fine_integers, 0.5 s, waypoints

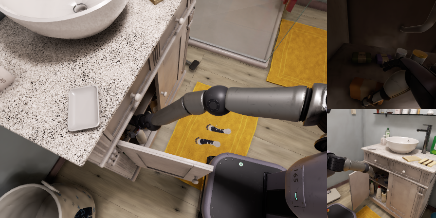R 679 -132 43, 45 43 -79, 76 -65 8, 78, tips 12 -6 105, 20 84 105, 5 85 105, -8 34 55. Camera 400 91 881, 12 -39 -91, -97 -25 -2
67895,-13188,4322,-25165,-12018,-9164,7776,1231,-580,10451,2018,8446,10546,501,8465,10526,-831,3381,5505

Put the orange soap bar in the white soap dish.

67928,-13123,4413,-25164,-12018,-9181,7769,1239,-584,10453,2002,8404,10532,495,8497,10522,-829,3389,5470
